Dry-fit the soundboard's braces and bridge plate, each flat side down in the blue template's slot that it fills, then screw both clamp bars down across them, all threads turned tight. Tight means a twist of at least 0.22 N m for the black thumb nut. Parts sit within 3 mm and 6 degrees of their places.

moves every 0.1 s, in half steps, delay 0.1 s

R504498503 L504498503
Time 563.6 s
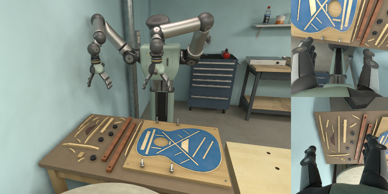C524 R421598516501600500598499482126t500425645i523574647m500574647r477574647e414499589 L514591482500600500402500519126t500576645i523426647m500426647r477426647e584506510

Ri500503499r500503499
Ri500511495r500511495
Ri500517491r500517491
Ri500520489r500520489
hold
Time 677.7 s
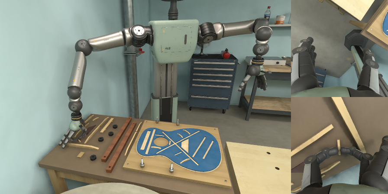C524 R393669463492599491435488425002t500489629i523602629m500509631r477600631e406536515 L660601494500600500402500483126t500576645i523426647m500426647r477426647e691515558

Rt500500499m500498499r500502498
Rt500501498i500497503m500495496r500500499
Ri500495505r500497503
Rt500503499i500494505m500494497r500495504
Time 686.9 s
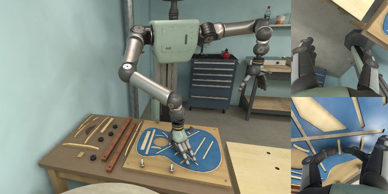C524 R541662425506599492548490413012t500484629i523599633m500514631r477603629e476563463 L661601494499600500402499483126t500576645i523426647m500426647r477426647e691515558

R467464524500474500500
R446470537500454500500i500502498
R435482546500440500500i500505496e427472509
R428492551502430500500
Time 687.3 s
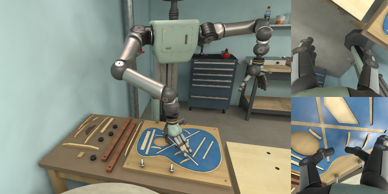C524 R533656431508599493567489426025t500478629i523597634m500521631r477602629e466559463 L661601494499600500402499483126t500576645i523426647m500426647r477426647e691515558

R428496551502426502500
R428498549500426502500
R430500549500428500500i500502498
R430500551502428500500
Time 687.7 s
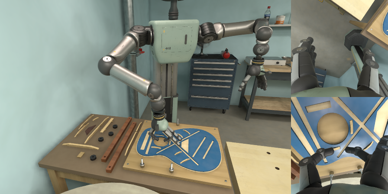C524 R516655443510599498597490479026t500477629i523601630m500521631r477602629e446553469 L661601494499600500402499483126t500576645i523426647m500426647r477426647e691515558

R428500551502428502500
R428498551500426500500i500503498e449472527
R430498551500426500500
R430500551500426502500i500502498
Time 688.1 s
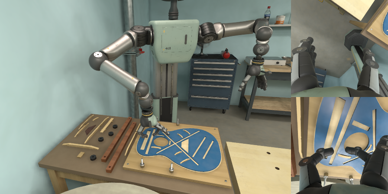C524 R501655454509600503594491533026t500477629i523602630m500521631r477602629e434547476 L661601494499600500402499483126t500576645i523426647m500426647r477426647e691515558

R428500551500426502500
R428500551500428500500
R430498551500428500500
R430500553500426500500
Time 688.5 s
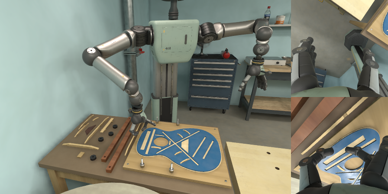C524 R488655464506600506568491572026t500477629i523603629m500521631r477602629e426544482 L661601494499600500402499483126t500576645i523426647m500426647r477426647e691515558

R432500551500426500500
R430500551500426502500
R430500551500428502500e465476543
R430500553500426500500
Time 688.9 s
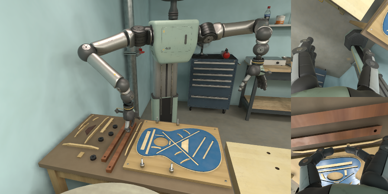C524 R473655474502600508521492598026t500477629i523603629m500521631r477602629e417540492 L660601494499600500402499483126t500576645i523426647m500426647r477426647e691515558

R432498553500426500500
R430500553500428500500
R430500553500428500500
R430500553500428500500
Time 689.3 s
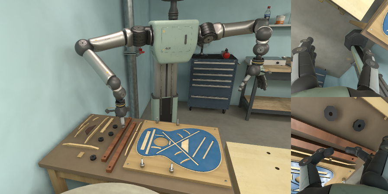C524 R458656485498600507467492594026t500477629i523603629m500521631r477602629e410535504 L660601494499600500402499483126t500576645i523426647m500426647r477426647e691515558

R430504553500426500500
R432508551498426498500
R438514548500432498500
R443520543500436500500
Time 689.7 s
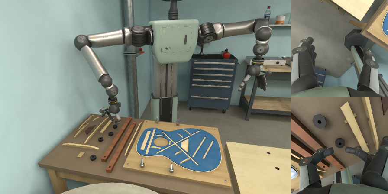C524 R443657496495600504423493563026t500477629i523603629m500521631r477602629e404530520 L660601494499600500402499483126t500576645i523426647m500426647r477426647e691515558

R452520536500446500500
R460518531500456500500
R467514526500466500500
R476510519498476500500
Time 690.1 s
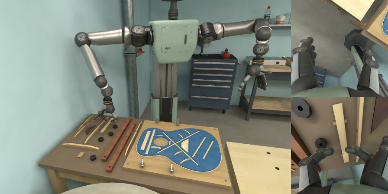C524 R433661503494600502405493531026t500477629i523603629m500521631r477602629e402527527 L660601494500600500402500483126t500576645i523426647m500426647r477426647e691515558

R485506512
hold
R500498502500500500500
hold
R500500500
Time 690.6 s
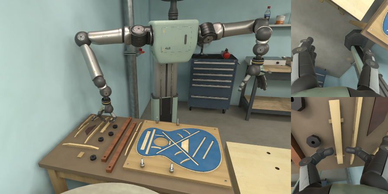C524 R430663505493600501403493523026t500477629i523603629m500521631r477602629e402526529 L660601494500600500402500483126t500576645i523426647m500426647r477426647e691515558

R500508502
R500514502
R500516502
R500516500
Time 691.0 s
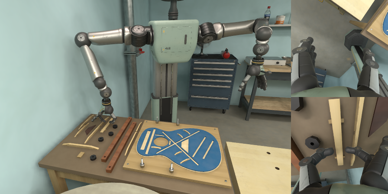C524 R430665505493600501403493523026t500477629i523603629m500521631r477602629e402527526 L660601494500600500402500483126t500576645i523426647m500426647r477426647e691515558

R500516502
R500512502
hold
hold
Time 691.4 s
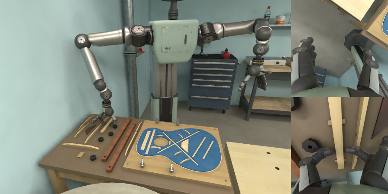C524 R430668504493600501403493523026t500477629i523603629m500521631r477602629e403529524 L660601494500600500402500483126t500576645i523426647m500426647r477426647e691515558

hold
hold
R500500502
R502500502
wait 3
Rt500503500m500496500
Rt500505500m500495500
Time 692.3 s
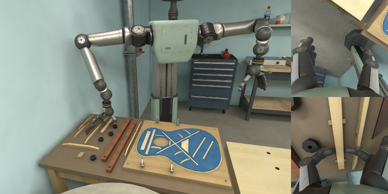C524 R430668505493600501403493523026t500477629i523603629m500521631r477602629e403529524 L660601494500600500402500483126t500576645i523426647m500426647r477426647e691515558

Rm500495500
Rt500504500m500495500
Rt500503500m500495500
Rt500503500m500495500
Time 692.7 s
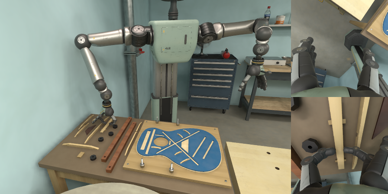C524 R430668505493600501403493523016t500482629i523603629m500516631r477602629e403529524 L660601494500600500402500483126t500576645i523426647m500426647r477426647e691515558

Rt500499500m500499499
Rt500500498i500497502m500496497r500498502
Rt500501498i500494505m500495496r500494505
Rt500503498i500494505m500494497
Ri500494505m500495499r500494505
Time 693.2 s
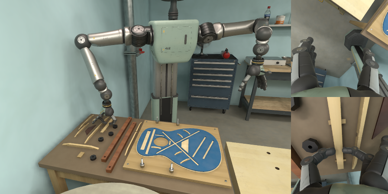C524 R430668504493600501403493523014t500481628i523600631m500514630r477601631e403529524 L660601494500600500402500483126t500576645i523426647m500426647r477426647e691515558

Ri500494505r500494505
Ri500493505r500494505
Ri500493504
Ri500494504
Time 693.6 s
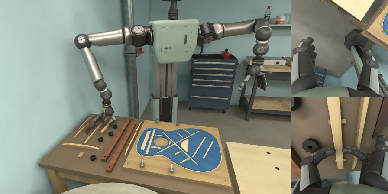C524 R430668504493600501403493523014t500481628i523593637m500513630r477594637e403529524 L660601494500600500402500483126t500576645i523426647m500426647r477426647e691515558

R502494502i500494504
R504484499i500493504
R513472490t500504499i500496502m500495498
R530466480
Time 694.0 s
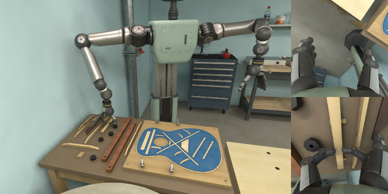C524 R431666504493600501403493523014t500482629i523584642m500513631r477591639e403528526 L660601494500600500402500483126t500576645i523426647m500426647r477426647e691515558

R552470465i500499500
R570482451
R582492443
R581498441
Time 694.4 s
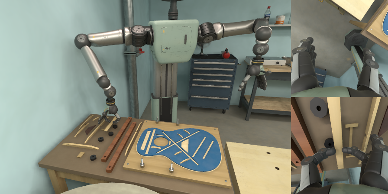C524 R441661497494600501403494523014t500482629i523583643m500513631r477591639e404530521 L660601494500600500402500483126t500576645i523426647m500426647r477426647e691515557

R585500441
R583498441e543534408
R583498441e549532409
R581498441e554534417
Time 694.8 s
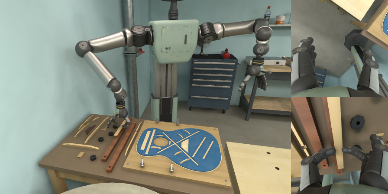C524 R461660482494600501403493523013t500482629i523582643m500513631r477591639e413540499 L660601494500600500402500483126t500576645i523426647m500426647r477426647e691515558

R584500443e560530418
R581500441
R580498444
R571498453
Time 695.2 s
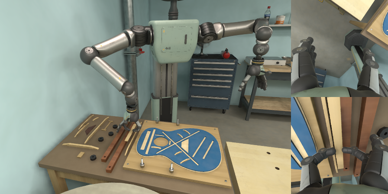C524 R479661470493600501403493523013t500482629i523582643m500513631r477591639e427546482 L661601494500600500402500483126t500576645i523426647m500426647r477426647e691515558

R561498458
R550498465
R539498473
R528500480
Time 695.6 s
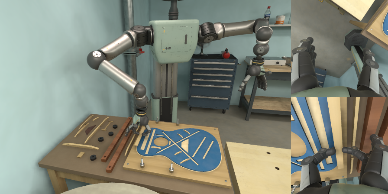C524 R491660462493600502403493523013t500482629i523582643m500513631r477591639e435548475 L661601494499600500402499483126t500576645i523426647m500426647r477426647e691515558

R517500488
hold
hold
R498498502
